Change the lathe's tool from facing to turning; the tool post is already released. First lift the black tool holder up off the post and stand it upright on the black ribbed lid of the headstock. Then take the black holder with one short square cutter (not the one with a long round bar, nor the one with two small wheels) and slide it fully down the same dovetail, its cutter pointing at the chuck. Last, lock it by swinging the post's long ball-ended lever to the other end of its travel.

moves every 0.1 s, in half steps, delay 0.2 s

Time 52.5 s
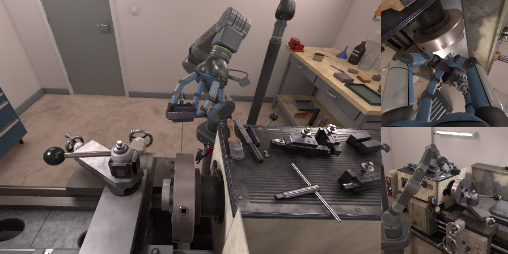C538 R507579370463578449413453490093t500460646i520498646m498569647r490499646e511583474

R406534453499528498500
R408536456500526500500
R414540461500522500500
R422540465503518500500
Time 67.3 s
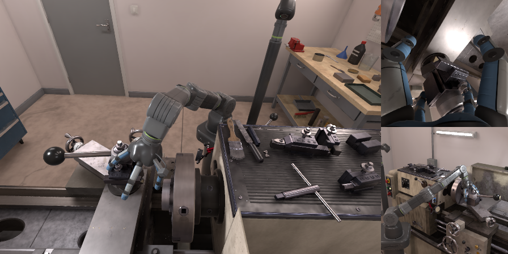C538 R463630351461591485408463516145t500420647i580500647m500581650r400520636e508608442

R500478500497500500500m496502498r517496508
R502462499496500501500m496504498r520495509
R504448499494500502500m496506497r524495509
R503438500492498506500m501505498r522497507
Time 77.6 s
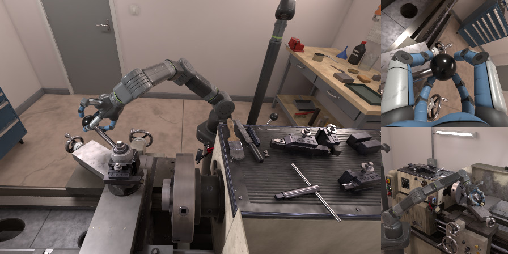C538 R416613398426567505507500600061t500457646i539498646m501534646r463499647e495596477

R556440496t500500501m499506500r497501500
R555430494t500502501i501500501m500503501
R552424494t500501500
R548424497
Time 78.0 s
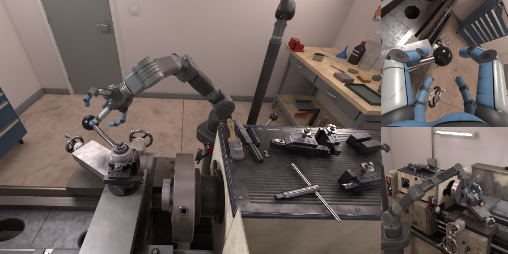C538 R427603397426567505507500600084t500449647i550500646m500549646r449500646e500591477

R540432498
R530448498
R520464497
R510480500
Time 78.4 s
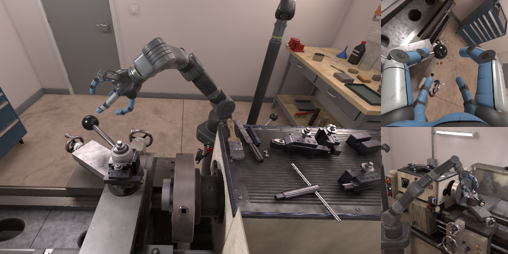C538 R435590397426567505507500600084t500450647i550500647m500550647r450500646e505588473

hold
hold
hold
hold
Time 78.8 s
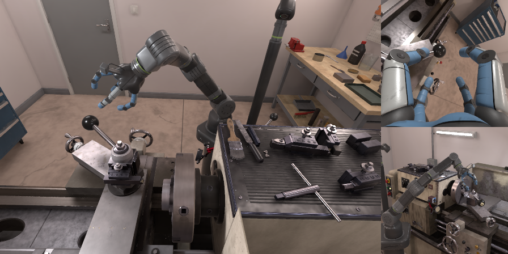C538 R437586397426567505507500600084t500450647i550500647m500550647r450500646e508587470

hold
hold
hold
hold
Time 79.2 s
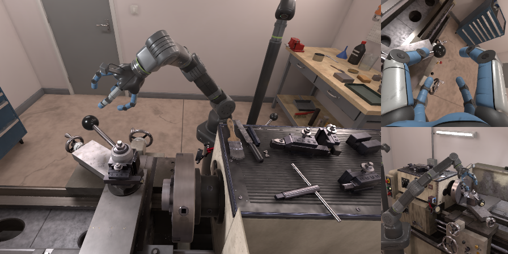C538 R437586397426567505507500600084t500450647i550500647m500550647r450500646e508587470

hold
hold
hold
hold
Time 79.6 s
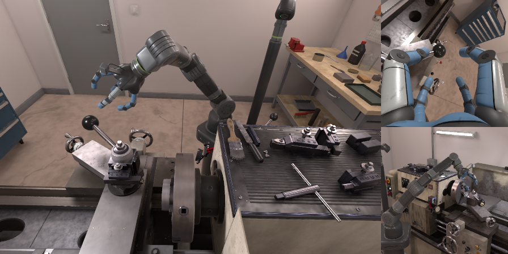C538 R437586397426567505507500600084t500450647i550500647m500550647r450500646e508587470

done
